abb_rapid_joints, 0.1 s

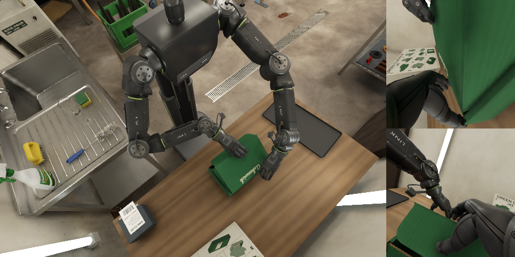R joints 23 39 -60 124 -13 -61 87, 470 -53 152, 37 38 -85, 93 -8 37, 59, tips 13 3 105, 17 76 105, 3 75 106, -10 75 102, -22 74 92. L joints 67 11 -95 47 -69 36 100, 622 -11 66, 33 -1 -94, 4 100 0, 68, tips 12 1 104, 18 -79 106, 3 -80 105, -10 -80 102, -23 -79 90. Torso joints 859. Base. Camera 584 -332 945, -38 21 -90, 65 75 -10
T_ROB_R: MoveAbsJ [23.1,39.0,-60.1,124.1,-12.6,-60.5,86.5], vmax, fine, tool0;
T_ROB_R: g_MoveTo 59.5;
T_ROB_R: Set_thumb [13.5,3.1,104.7];
T_ROB_R: Set_index [17.5,75.7,105.4];
T_ROB_R: Set_middle [3.5,74.6,105.7];
T_ROB_R: Set_ring [-10.5,74.7,102.3];
T_ROB_R: Set_little [-22.4,73.8,92.0];
T_ROB_L: MoveAbsJ [67.3,10.6,-94.7,47.4,-68.5,35.8,99.5], vmax, fine, tool0;
T_ROB_L: g_MoveTo 68.3;
T_ROB_L: Set_thumb [12.4,1.3,104.4];
T_ROB_L: Set_index [17.8,-79.5,105.6];
T_ROB_L: Set_middle [3.3,-79.7,105.1];
T_ROB_L: Set_ring [-10.1,-80.4,101.9];
T_ROB_L: Set_little [-22.6,-78.6,90.3];
Set_torso [859.4];
Set_base [0.0,0.0,0.0];

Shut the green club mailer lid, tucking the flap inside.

T_ROB_R: MoveAbsJ [18.3,37.6,-60.4,118.8,-31.4,-52.7,93.0], vmax, fine, tool0;
T_ROB_R: g_MoveTo 38.7;
T_ROB_R: Set_thumb [13.5,19.2,103.7];
T_ROB_R: Set_index [17.5,71.0,106.2];
T_ROB_R: Set_middle [3.5,71.0,105.2];
T_ROB_R: Set_ring [-10.5,71.2,102.3];
T_ROB_R: Set_little [-22.7,73.0,91.7];
T_ROB_L: MoveAbsJ [67.2,10.5,-94.5,47.1,-68.3,36.0,99.2], vmax, fine, tool0;
T_ROB_L: g_MoveTo 68.1;
T_ROB_L: Set_thumb [12.4,1.8,104.3];
T_ROB_L: Set_index [18.0,-79.6,104.8];
T_ROB_L: Set_middle [3.3,-79.5,104.9];
T_ROB_L: Set_ring [-10.1,-80.6,101.9];
T_ROB_L: Set_little [-23.0,-80.6,89.5];
Set_base [0.1,-0.1,0.0];
